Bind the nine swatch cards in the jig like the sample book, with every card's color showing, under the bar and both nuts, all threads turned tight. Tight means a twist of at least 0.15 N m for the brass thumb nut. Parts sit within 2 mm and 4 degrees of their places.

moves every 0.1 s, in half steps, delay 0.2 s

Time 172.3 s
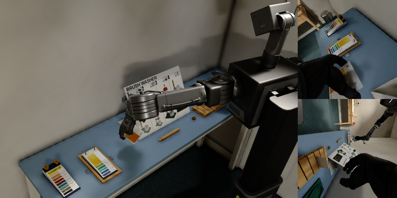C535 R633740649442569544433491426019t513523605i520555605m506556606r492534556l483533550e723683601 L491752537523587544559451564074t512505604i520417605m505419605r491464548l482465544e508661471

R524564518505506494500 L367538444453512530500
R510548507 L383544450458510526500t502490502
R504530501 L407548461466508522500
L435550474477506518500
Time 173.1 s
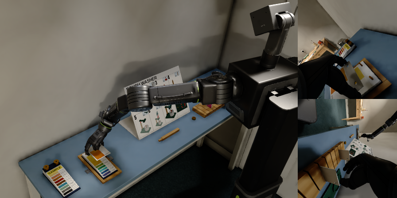C535 R642757657451571551428500431019t513523605i520555605m506556606r492534556l483533550e719690600 L455767519502600501573498568075t514506604i520417605m505420605r491464548l482465544e505669493

L502506501
hold
L503500500
hold
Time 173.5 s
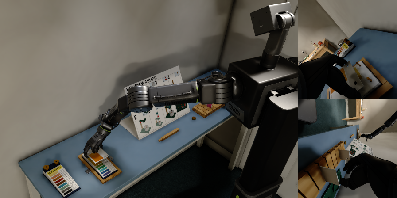C535 R642757657451571551428500431019t513523605i520555605m506556606r492534556l483533550e719690600 L454771519500600500574500568074t513505604i520417605m505419605r491464548l482465544e505672496

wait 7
Lt501490502
hold
R500498497
hold
hold
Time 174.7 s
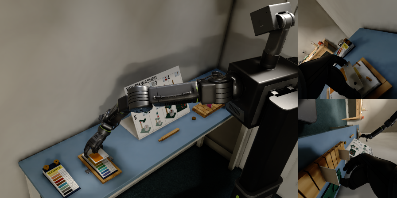C535 R642757657451571551428500431019t513523605i520555605m506556606r492534556l483533550e719690600 L454771519500600500574500568074t513505604i520417605m505419605r491464548l482465544e505672496

hold
R501506498 L498500503
R501514498 L495500506
R501526498 L489502514
R500534500 L483502520
